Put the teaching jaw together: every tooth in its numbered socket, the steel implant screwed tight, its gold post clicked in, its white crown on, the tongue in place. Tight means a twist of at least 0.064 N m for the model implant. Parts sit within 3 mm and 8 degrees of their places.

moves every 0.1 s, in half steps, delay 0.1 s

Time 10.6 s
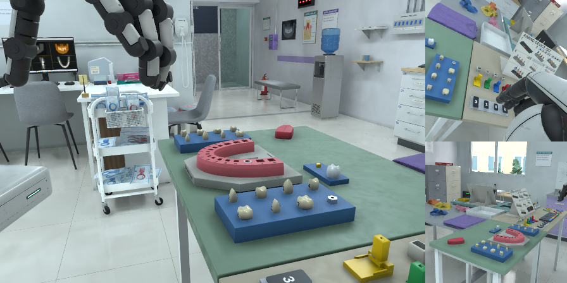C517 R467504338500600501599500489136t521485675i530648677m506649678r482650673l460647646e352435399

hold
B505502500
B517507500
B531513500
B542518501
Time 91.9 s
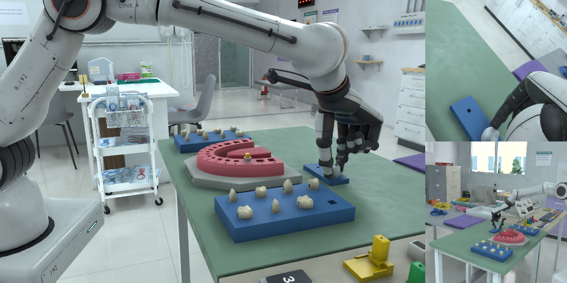C517 R568565421500600501575500566012t522542677i522588678m509562605r486557594l470555585e445480396

Rt500506499i501494498m500500499r500500499l500500499
Rt502513497i502488496m500499495r500500496l501500496
Rt502518495i502483494
R497496500m500500495r500500496l501501496
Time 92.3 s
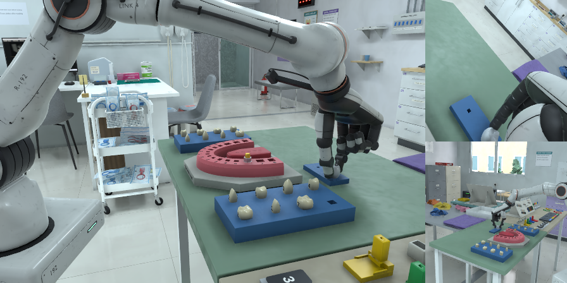C517 R568565421500600501575500566009t521543677i522585678m509562604r486557592l470555583e445480396

R499484498t502518495i503483495m500500495r500500496l501501496
R496466498r500501496
R493438498500498500500m500500496r500501496l500501497
R482420499500492500500m500500496r500501496l500501497
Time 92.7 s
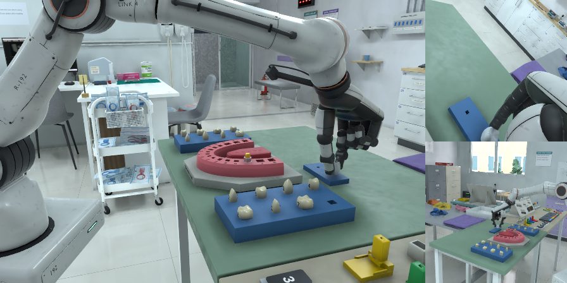C517 R568562421500600501575500566008t521544676i522585678m509562597r486557587l470556578e444479396

R440434501500472500500
R396462503500450500500m500500496r499501496l500501497
R368486504501436502500
R362496506501432504500t503517495i502483494m500501497r500502498l500501498
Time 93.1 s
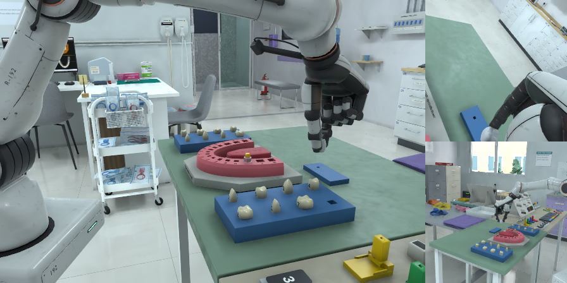C517 R556549421501600500561499579008t521544676i523585678m509562593r486558582l470558575e436473396

R367504505499434506500
R377504505499438506500m500502498r500502499l500501499
R403502502501452507500
R436502502502468509500
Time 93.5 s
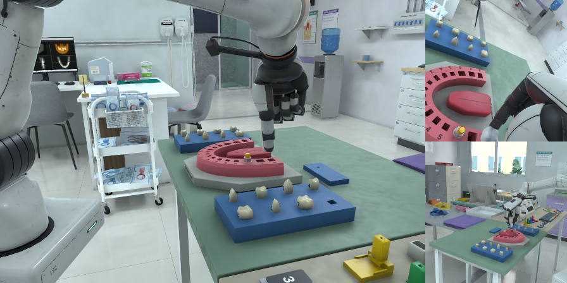C517 R528549422503600500516499599008t521544676i522585678m509564590r486560580l469559573e424467395

R466502501501484507500
hold
R497500500501498504500
hold
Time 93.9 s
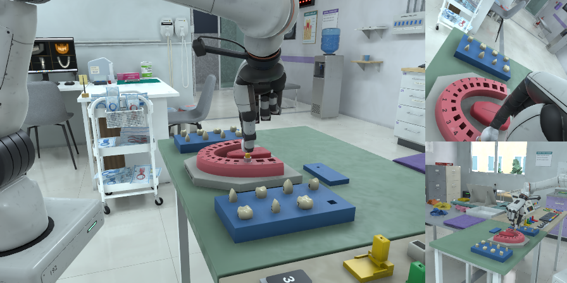C517 R519549422501600501502499600009t522544676i522585678m509565589r486560580l469560572e422466396

R497500500500500503500
hold
hold
hold
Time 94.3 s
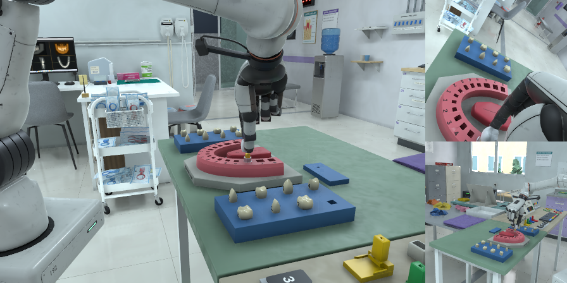C517 R519549422499600501502499600009t522544676i522585678m509564589r486560580l469560572e423467396

hold
R502510499500512500500
R502520499501522502500
R500518500502516499500
R500512500500506497500
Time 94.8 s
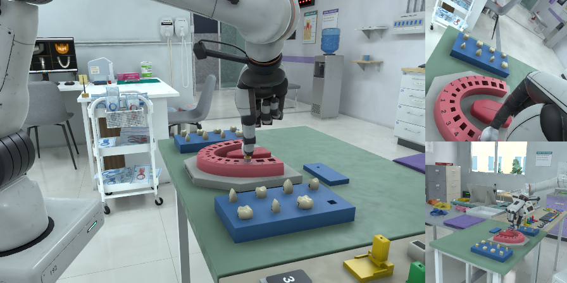C517 R520552422498600501510499600009t522544676i522585678m509564589r486560580l469560572e422466396

hold
R500502497
R499502496
R496502495
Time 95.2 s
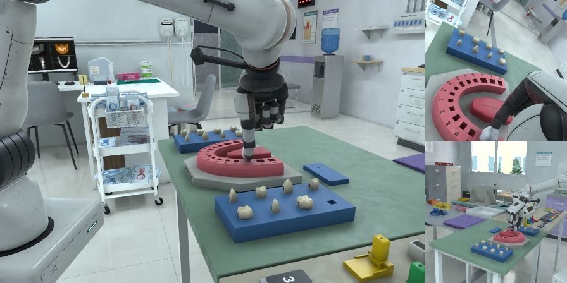C517 R520553422499600501512499599009t522545676i522585678m509565589r486560580l469560572e421466396

R493502498
hold
R498500501
hold
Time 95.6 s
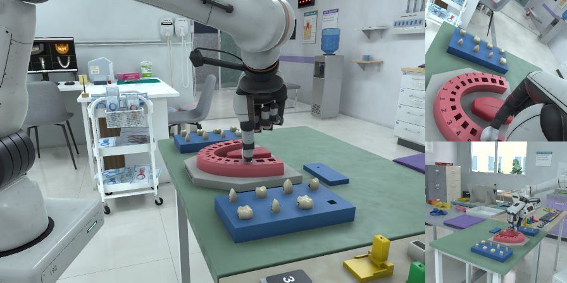C517 R520554422499600501512499599009t522545676i522585678m509564589r486560580l469560572e421466396

R499504498
R499506498
R499508498
R497506500
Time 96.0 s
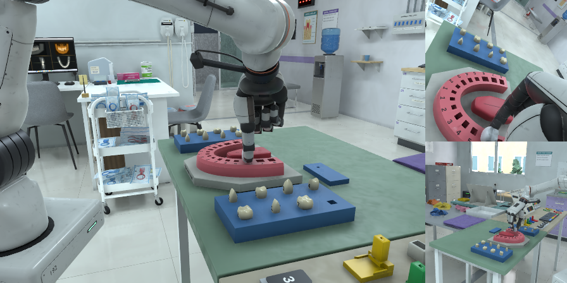C517 R520555422499600501512499599009t522544676i522585678m509564589r486560580l469560572e421466396

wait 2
Rt501509498i501492498
Rt500501500i500500501
Rt500499500i500501500
Rt500498500i500501500
Rt500498500i500501499
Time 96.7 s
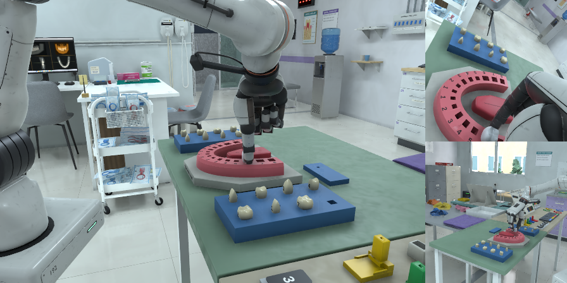C517 R520556422500600501512499599011t521543677i522586679m509564589r486560580l469560572e421466395

R499500498t500498500i499502500
Rt500492500i499511499m500498506r500500504l501498504
Rt500493500i499510500m500499505r500498505l500498504
Rt500497500m499498510r500496506l501497508
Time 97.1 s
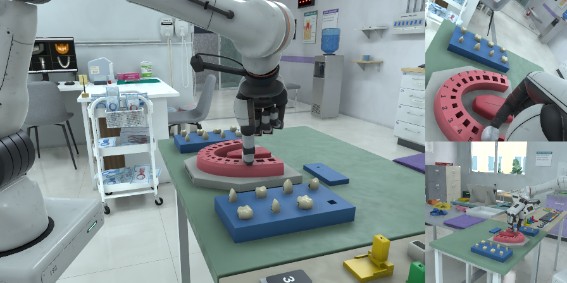C517 R520556422499600501512499599017t521539677i522590678m510564590r486560581l469559573e422466395

Rm499500506r500498507l500499505
R497480500m499501506r500499506l500500504
R499450498500502500500m500501505r500501505l501500502
R516440482500522500500m500500503r500500503l501500502
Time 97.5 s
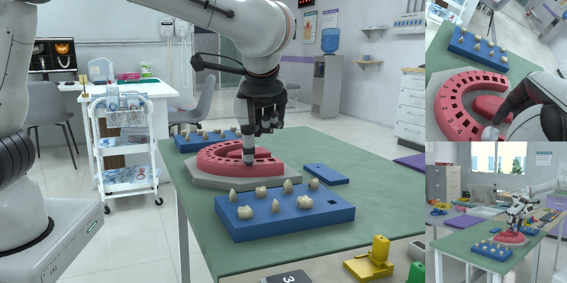C517 R520555422499600501512499599023t521536677i521598678m509562599r486557590l469557581e421466395

R547456453500556500500m500500503r500500503l501500502
R570482433500578500500m500500503l500500502
R576496428499586498500l500499502
R574502429498586497500m500500502
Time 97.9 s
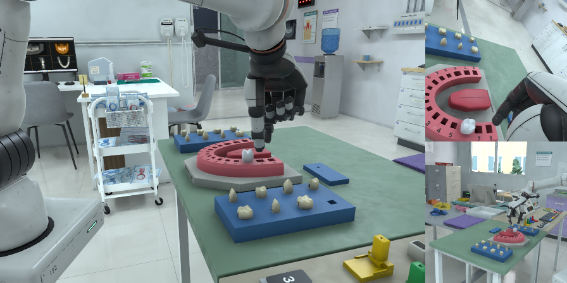C517 R529546414498600501546500589023t521536677i521598678m509562604r486557594l470556583e418465394

R568504437499580496500
R561506442498572494500
R550522453498558494500
R534544469496540495500
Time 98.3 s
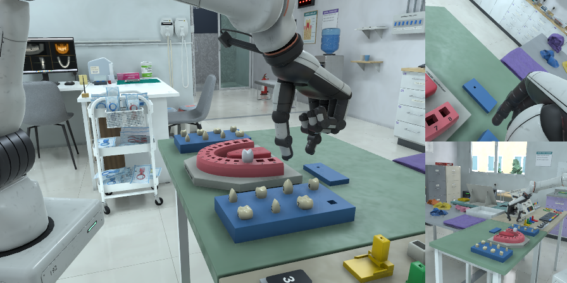C517 R544548400497600502588501547023t521536677i521598678m509562605r486557594l469555585e418465394

R516542482496522495500
hold
R499500498
hold
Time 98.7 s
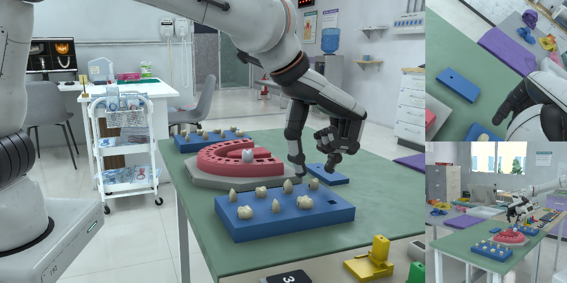C517 R549555395499600502596500529023t521536677i521598678m509562605r486557594l469555585e420466394

hold
hold
R497508500t500504500i500495500
R497518500t500505500i500494500
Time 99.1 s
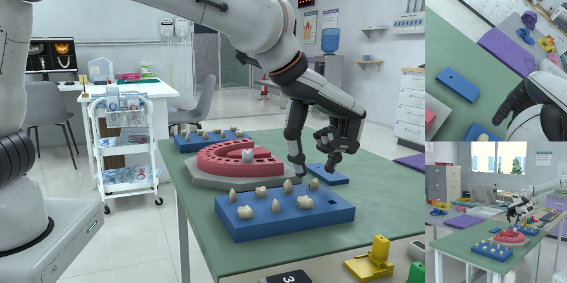C517 R550555395500600501596500529023t521536677i521598678m509562605r486557594l469555585e420466394

R497522500i500494500
R500520500t500504500i500494500
R498520501t500504500i501494500
R497520500t500504500i501493500
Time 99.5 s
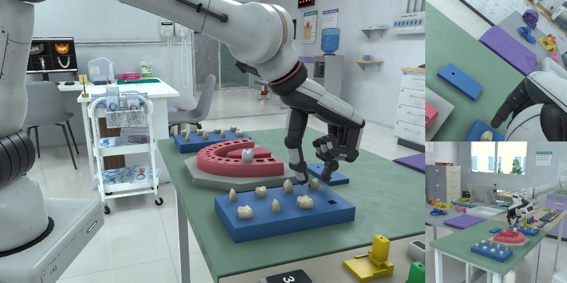C517 R550559395500600501596500529014t521541677i522591679m509562606r486557594l469555585e421466394

R499510498t500504500i501493500
R499502498t500504500i500494500
Rt500504500i501493500
Rt500503499i501495498m500500499
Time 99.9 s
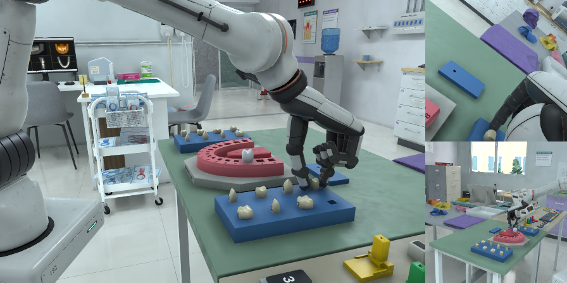C517 R550562396500600501596499529006t522546677i523584679m509562606r486557594l469555585e422466394

R496502498498500501500t501509497i502489496m500500496r500500497l501500497
Rt501516495i502484494m500499495r500500496l501501496
Rt501517495i502483494m500500495r500500496
Rt502518495i503482494m500500495r500500496l501501496
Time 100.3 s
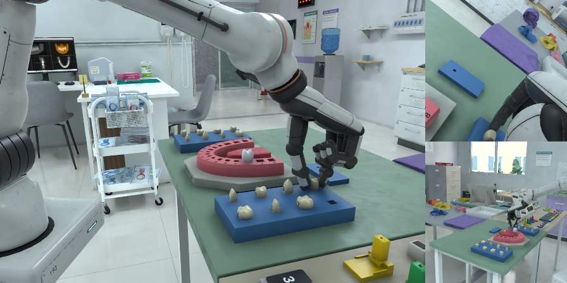C517 R550562395500600501596500529004t522547676i523581678m509562602r486557591l470556582e422466394

Rm500500496r500500496
R497498500m500500496r500500496l501501497
R497488500m500500496r499501496l500501497
R497472500m500500496r499501496l500501497
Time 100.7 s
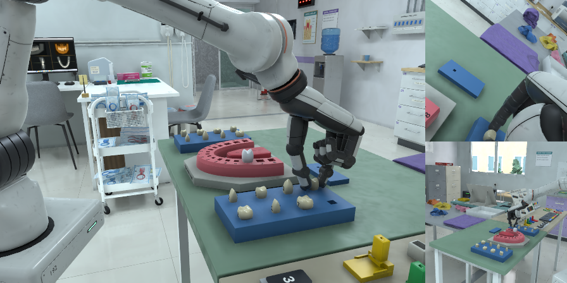C517 R550562395500600501596500529003t522547676i523581678m509562597r486557587l470557578e422466394

R497448500m500500496r500501496l500501497
R494428502500498500500m500500496r500501497l500501497
R478418514500486500500
R457422529500472500500m500502498r499502498
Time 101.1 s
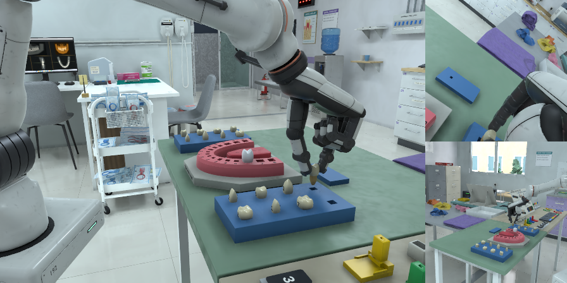C517 R549552396500600501595500530003t522547676i523581679m509563591r486558582l469559574e419465394

R427450547500454500500
R405484561501438502500
R397502570502432503500r500502499
R397502570502432503500
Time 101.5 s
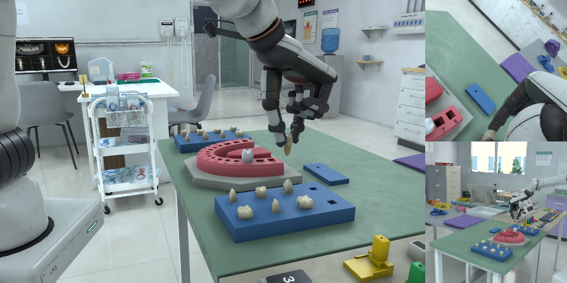C517 R535541405501600500581499559004t522547676i523581679m509564589r486560580l469559573e409462396

R400504567501432504500
R410504560501440504500
R432504546502454506500
R457502529504470505500
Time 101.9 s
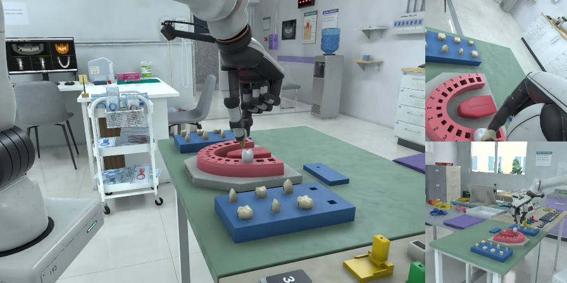C517 R514542420502600499544500590004t522547676i523581679m509564589r486561580l469559572e401461397

R480502513504486505500
R492500503
R497500500501498504500
hold
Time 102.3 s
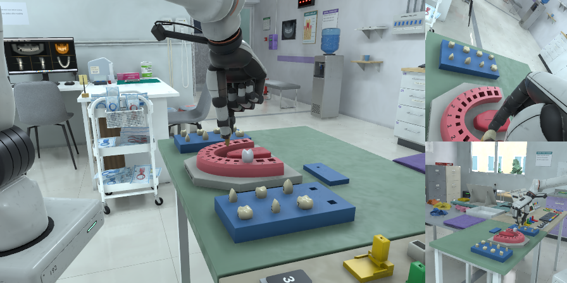C517 R508542424501600501531499595004t522547676i523581679m509564589r486561580l469559572e400461397

hold
R500526500498504501500
R501552502497508502500
R500554500
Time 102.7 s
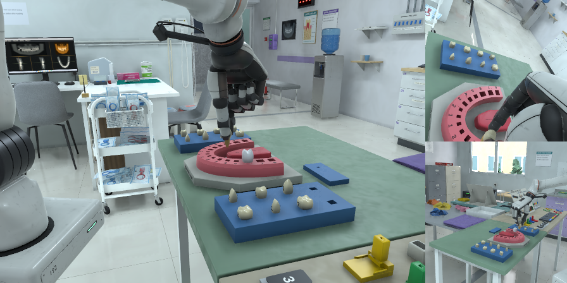C517 R508544424500600500531500595004t522547676i523581679m509564589r486561580l469559572e401461397

R499538498
R497530500
R497528500
R497520500
